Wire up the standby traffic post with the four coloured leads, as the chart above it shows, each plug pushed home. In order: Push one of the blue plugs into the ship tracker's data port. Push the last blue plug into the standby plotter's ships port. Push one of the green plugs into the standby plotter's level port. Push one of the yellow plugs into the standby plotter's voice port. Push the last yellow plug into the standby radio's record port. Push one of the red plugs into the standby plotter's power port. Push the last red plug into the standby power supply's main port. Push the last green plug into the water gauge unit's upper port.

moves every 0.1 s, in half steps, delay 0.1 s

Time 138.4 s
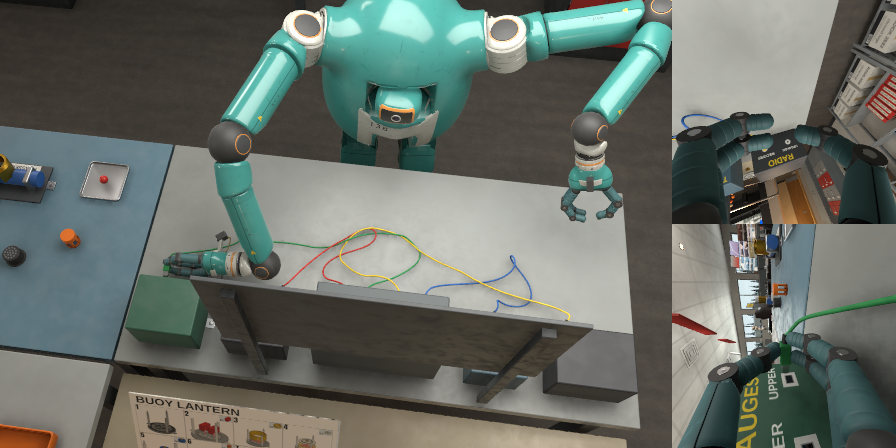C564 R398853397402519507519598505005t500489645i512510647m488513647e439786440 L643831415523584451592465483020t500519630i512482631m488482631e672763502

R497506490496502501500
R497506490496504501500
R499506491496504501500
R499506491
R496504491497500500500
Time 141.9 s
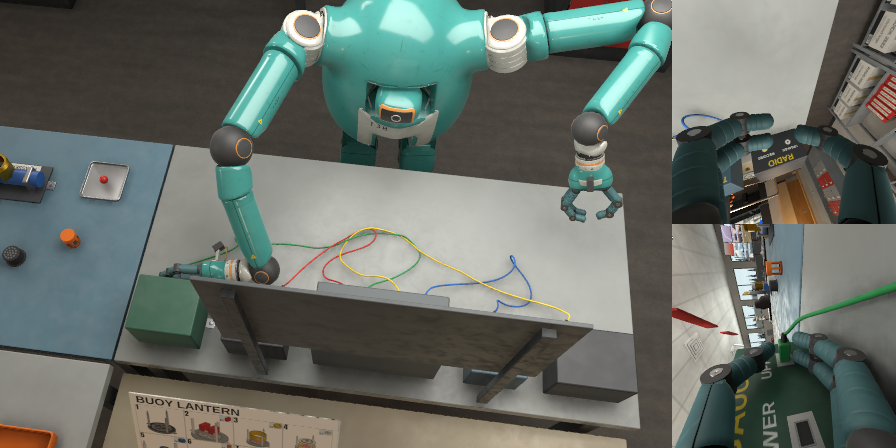C564 R398855389402519497519598499019t500482646i512517647m488517647e439789440 L643831415523584451592465483020t500519630i512482631m488482631e672762502

R520472525497496485500i500501500
R516460540495492472500t500496500i500504500m500504500
R511456553493486456500t500488500i500512500m500512500
R509452560489482444500t500480500i500520500m500520500
R511452563487480438500t500478500i500522500m500522500e397412638
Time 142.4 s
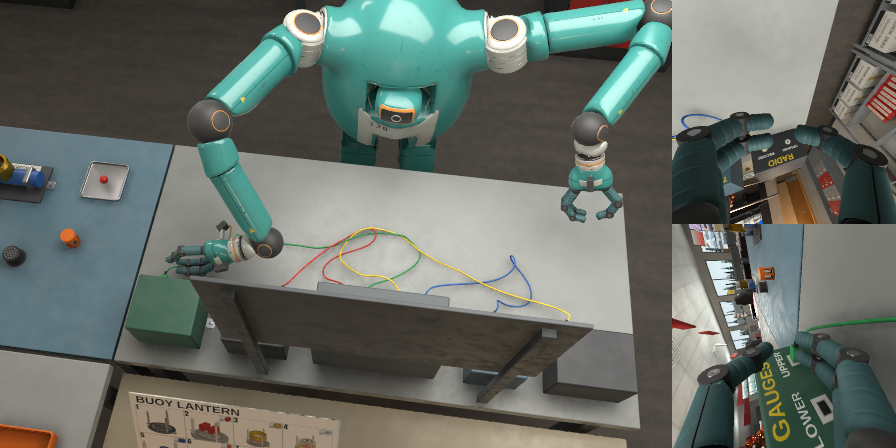C564 R403847397408539489539592498027t500477646i512521647m488521647e427773449 L643831414523584451592465483020t500519630i512482631m488482631e672762502

R511454563486478439500
R511456563484476440500
R512458561485476442500i500503500
R510460555484478447500m500501500
R508466546486480456500
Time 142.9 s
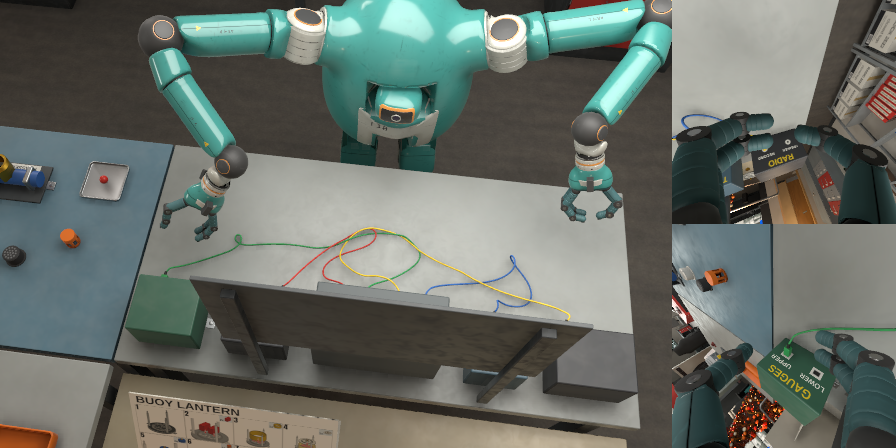C564 R407833415453580462585552503070t500456646i512543647m488543647e400762503 L643831415523584451592465483020t500519630i512482631m488482631e672762502

R505478531491486470500
R503488515494492482500
R501494504
hold
hold
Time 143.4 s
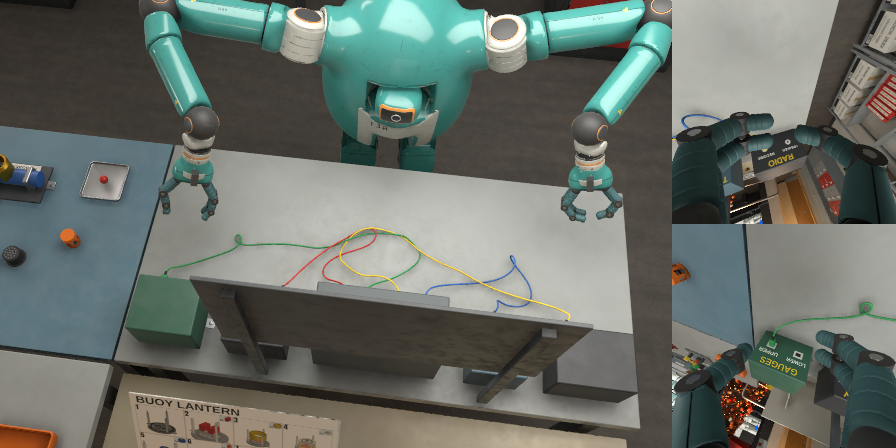C564 R409828421473584453593535509070t500456646i512543647m488543647e398766518 L643831414523584451592465483020t500519630i512482631m488482631e672762502

hold
hold
R498502501
R498502501502500499500
R498502501
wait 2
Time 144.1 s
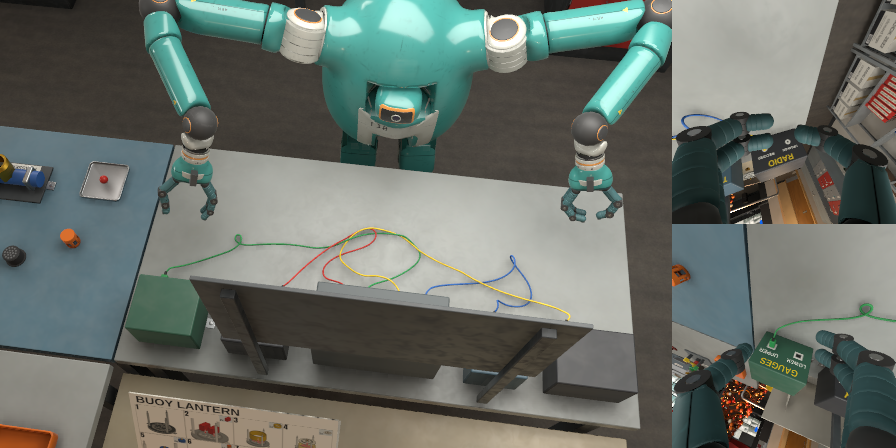C564 R408829421473585454593535509070t500456646i512543647m488543647e398766518 L643831415523584451592465483020t500519630i512482631m488482631e672762502

hold
hold
hold
hold
hold
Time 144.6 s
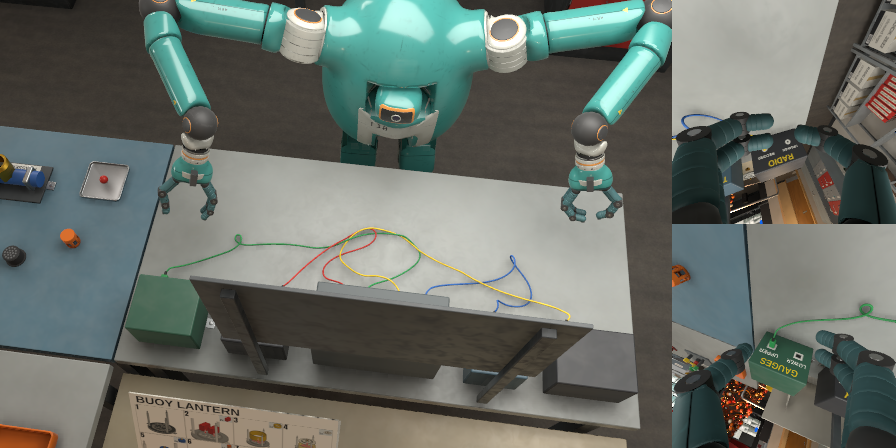C564 R408829421473585454593535509070t500456646i512543647m488543647e398766518 L643831415523584451592465483020t500519630i512482631m488482631e672762502

hold
hold
hold
hold
hold
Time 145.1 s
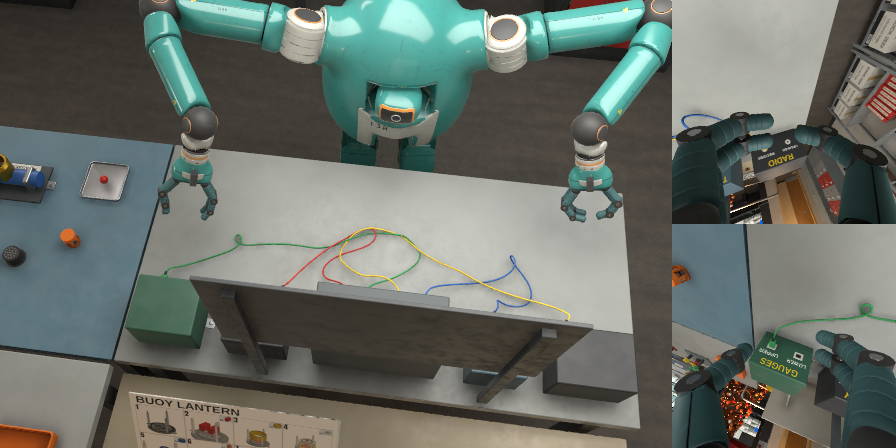C564 R408829421473585454593535509070t500456646i512543647m488543647e398766518 L643831415523584451592465483020t500519630i512482631m488482631e672762502

done
